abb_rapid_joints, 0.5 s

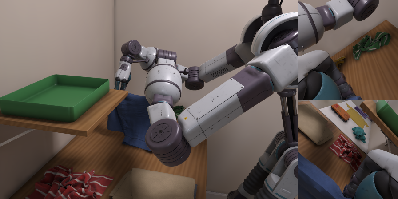R joints 61 30 -34 98 74 -86 -51, 712 -94 242, 19 0 -98, 0 100 0, 3, tips 22 35 153, 29 58 153, 7 60 154. L joints 65 26 -60 125 55 -79 0, 499 -112 239, 12 2 -99, -19 98 0, 2, tips 20 -37 153, 29 -59 154, 6 -60 154. Torso joints 526. Base. Camera 296 1103 669, 20 -92 -33, -97 -23 4
T_ROB_R: MoveAbsJ [61.2,30.4,-34.2,97.6,73.8,-86.0,-50.7], vmax, fine, tool0;
T_ROB_R: g_MoveTo 2.8;
T_ROB_R: Set_thumb [22.0,35.4,152.9];
T_ROB_R: Set_index [29.1,57.6,153.2];
T_ROB_R: Set_middle [7.3,59.6,153.8];
T_ROB_L: MoveAbsJ [65.3,26.3,-59.8,124.8,55.3,-79.2,-0.4], vmax, fine, tool0;
T_ROB_L: g_MoveTo 2.2;
T_ROB_L: Set_thumb [19.7,-37.1,152.9];
T_ROB_L: Set_index [29.2,-59.2,153.8];
T_ROB_L: Set_middle [6.0,-60.2,154.4];
Set_torso [525.6];
Set_base [0.0,0.0,0.0];

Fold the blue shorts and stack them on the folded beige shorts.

T_ROB_R: MoveAbsJ [64.4,31.1,-32.7,102.4,74.6,-88.5,-45.8], vmax, fine, tool0;
T_ROB_R: g_MoveTo 0.0;
T_ROB_R: Set_thumb [25.4,70.2,140.8];
T_ROB_R: Set_index [28.4,38.2,144.1];
T_ROB_R: Set_middle [6.9,49.9,148.3];
T_ROB_L: MoveAbsJ [70.2,24.8,-57.2,128.1,58.7,-84.9,3.6], vmax, fine, tool0;
T_ROB_L: g_MoveTo 0.0;
T_ROB_L: Set_thumb [25.5,-72.0,139.8];
T_ROB_L: Set_index [28.4,-38.3,143.8];
T_ROB_L: Set_middle [7.0,-49.2,148.4];
Set_base [-0.2,0.0,0.0];
